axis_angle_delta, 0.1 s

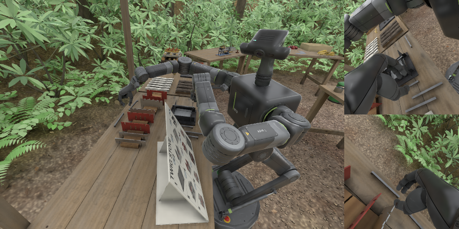R 694 -322 116, 2 0 -100, 100 -9 2, 21, tips 15 29 124, 24 65 126, 6 65 125, -10 40 66, -21 39 60. L 287 -96 201, -1 -4 -100, 33 94 -4, 24, tips 15 -28 124, 24 -66 125, 6 -66 125, -10 -41 66, -21 -39 59. Base. Camera 577 596 644, -16 -81 -56, -98 18 4

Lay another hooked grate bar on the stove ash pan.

right position: 4.8 1.6 -3.1; rotation: -0.05 -0.10 -0.99 9.4; thumb: 0.0 0.0 0.0; index: 0.0 0.0 0.0; middle: 0.0 -0.1 0.0; little: 0.0 0.0 0.0
left position: 0.0 0.0 0.0; rotation: 0.74 0.67 -0.06 0.3; gripper: 2.4; thumb: 0.0 0.0 0.0; index: 0.0 0.0 0.0; middle: 0.0 0.0 0.0; ring: 0.0 0.0 0.0; little: 0.0 0.0 0.0
base: 0.0 0.0 0.0
